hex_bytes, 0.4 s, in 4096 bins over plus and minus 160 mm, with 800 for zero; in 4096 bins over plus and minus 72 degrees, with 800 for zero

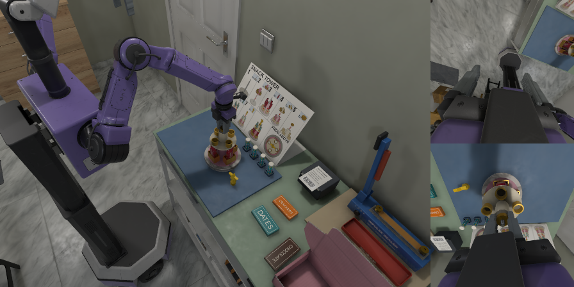R 29 847 805, 0 100 0, -65 0 76, 26. L -371 513 1158, 0 100 0, 67 0 -74, 94. Base. Camera 1056, 0 76 65, 100 0 0

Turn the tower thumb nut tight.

800800800800800800915800800800800800800000800800800
